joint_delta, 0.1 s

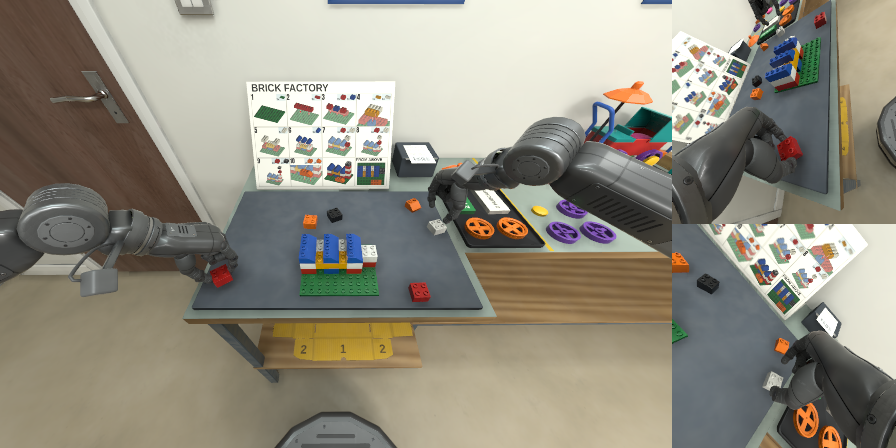R joints 100 59 -77 106 73 -69 32, 566 -241 89, 0 1 -100, 96 29 0, 24, tips 15 19 125, 16 74 125, 6 43 74, -10 39 64, -21 39 59. L joints 99 77 -82 125 98 -58 -10, 425 231 50, 0 0 -100, -55 83 0, 14, tips 15 -26 124, 15 -68 125, 6 -43 70, -10 -40 62, -21 -39 56. Torso joints 158. Base. Head 0 34. Camera 182 0 437, 70 0 -72, 0 -100 0

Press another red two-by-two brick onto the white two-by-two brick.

R488511504474515523445499t500500500i499500500m500500500r500500501l500500501 L551427513529422459715486t501486496i502512497m500500498r500500497l500499498 B500500500
